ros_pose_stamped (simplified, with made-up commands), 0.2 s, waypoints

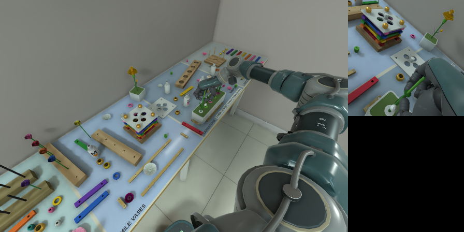R 480 -470 131, -7 20 -98, 77 63 8, 3, tips 18 32 106, 18 56 108, 7 43 70, -10 41 62, -21 40 56. Base. Head -34 49. Camera 117 -51 629, 54 -37 -75, -56 -83 0
pose: {position: {x: 0.4800, y: -0.4699, z: 0.1311}, orientation: {x: -0.420, y: -0.901, z: -0.077, w: 0.073}}
gripper: {position: 0.0027}
thumb: {thumb_x: 0.0178, thumb_y: 0.0321, thumb_z: 0.1060}
index: {index_x: 0.0185, index_y: 0.0564, index_z: 0.1082}
middle: {middle_x: 0.0066, middle_y: 0.0434, middle_z: 0.0698}
ring: {ring_x: -0.0097, ring_y: 0.0410, ring_z: 0.0621}
little: {little_x: -0.0212, little_y: 0.0395, little_z: 0.0563}
base: {forward: 0.0000, left: 0.0000, turn_left: 0.000}
head: {pan: -0.600, tilt: 0.848}

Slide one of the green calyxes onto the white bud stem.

pose: {position: {x: 0.4806, y: -0.4709, z: 0.1457}, orientation: {x: -0.420, y: -0.901, z: -0.077, w: 0.073}}
gripper: {position: 0.0154}
thumb: {thumb_x: 0.0172, thumb_y: 0.0252, thumb_z: 0.1070}
index: {index_x: 0.0168, index_y: 0.0677, index_z: 0.1072}
middle: {middle_x: 0.0066, middle_y: 0.0434, middle_z: 0.0718}
ring: {ring_x: -0.0097, ring_y: 0.0410, ring_z: 0.0641}
little: {little_x: -0.0206, little_y: 0.0397, little_z: 0.0579}
base: {forward: -0.0004, left: -0.0012, turn_left: 0.001}
